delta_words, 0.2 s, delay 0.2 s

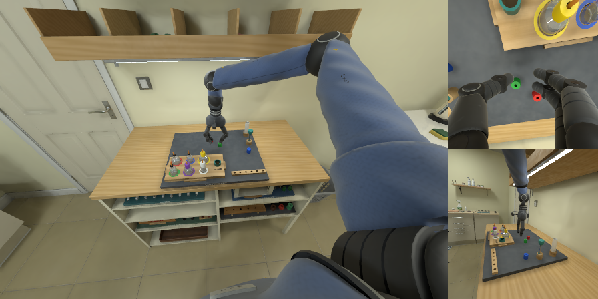R -54 573 735, -3 100 -2, -99 -3 12, 37, tips 0 -31 176, 15 29 178, -15 29 178. Base. Head -20 41. Camera 674, 0 66 75, 100 0 0

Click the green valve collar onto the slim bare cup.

R right 24 down 27 away 37 tipright 1 open 1t500500500i500500500m500500500 B500500500
